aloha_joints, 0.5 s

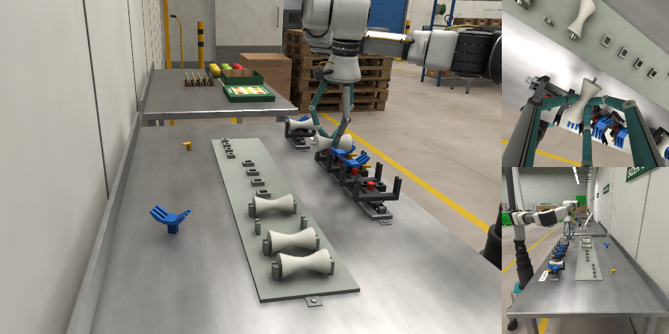R joints 101 63 -82 110 -86 108 -21, 450 -286 146, -3 -10 -99, -38 -92 11, 15, tips 0 -20 199, 7 9 197, -6 9 197. Torso joints 291. Base. Camera 1128 384 438, -52 -77 -37, -84 55 2
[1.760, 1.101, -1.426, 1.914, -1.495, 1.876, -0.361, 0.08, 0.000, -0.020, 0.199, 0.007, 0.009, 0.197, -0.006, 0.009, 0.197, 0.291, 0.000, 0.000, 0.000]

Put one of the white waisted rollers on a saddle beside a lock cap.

[1.745, 1.325, -1.448, 2.180, -1.482, 1.878, -0.324, 0.00, 0.000, -0.009, 0.196, 0.006, 0.003, 0.195, -0.005, 0.003, 0.195, 0.292, 0.000, 0.000, 0.000]
